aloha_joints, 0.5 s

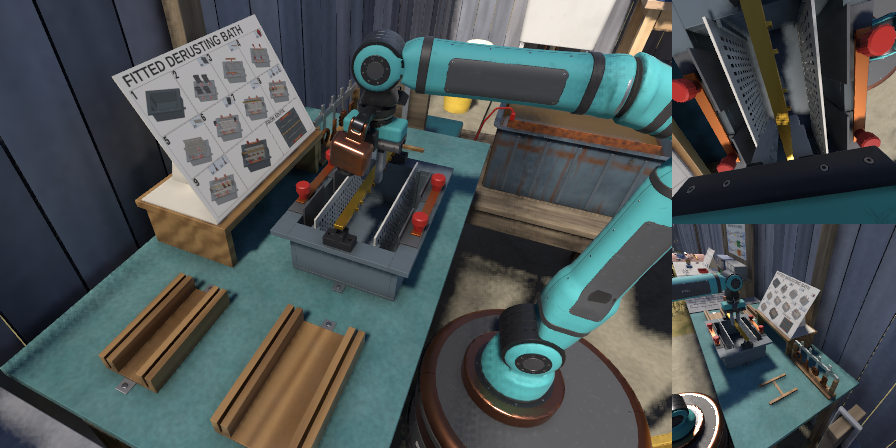R joints -17 -17 105 0 91 -80, 464 123 175, 0 0 -100, -99 -12 0, 18. Base. Camera 165 759 639, 39 -65 -65, -86 -52 0
[-0.296, -0.292, 1.841, 0.003, 1.588, -1.398, 0.16, 0.000, 0.000, 0.000]

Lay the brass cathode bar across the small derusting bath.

[-0.297, -0.297, 1.863, 0.001, 1.563, -1.388, 0.28, 0.000, 0.000, 0.000]
